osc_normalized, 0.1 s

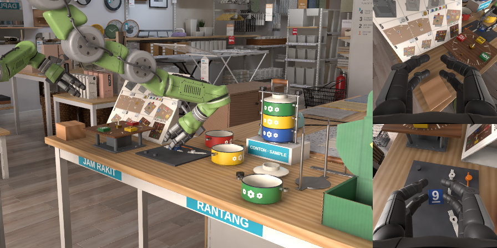R 548 -271 50, -1 70 -71, 100 1 0, 24, tips 18 -20 147, 18 20 146, -18 25 148, -18 -22 147. L 560 203 197, 53 -58 -62, -74 -67 0, 21, tips 18 18 147, 18 -18 147, -18 -18 147, -18 18 147. Base. Camera -736 -1157 462, 82 53 -22, 54 -84 0

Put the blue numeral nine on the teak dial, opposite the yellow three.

[0.043, 0.104, 0.065, 0.003, -0.001, -0.137, 0.61, 0.000, 0.000, 0.000, 0.000, 0.000, 0.000, 0.000, -0.007, -0.002, 0.000, 0.000, 0.000, -0.002, 0.000, 0.001, 0.000, 0.000, 0.000, 0.66, 0.000, 0.000, 0.000, 0.000, 0.000, 0.000, 0.000, 0.000, 0.000, 0.000, 0.000, 0.000, 0.000, 0.000, 0.000]
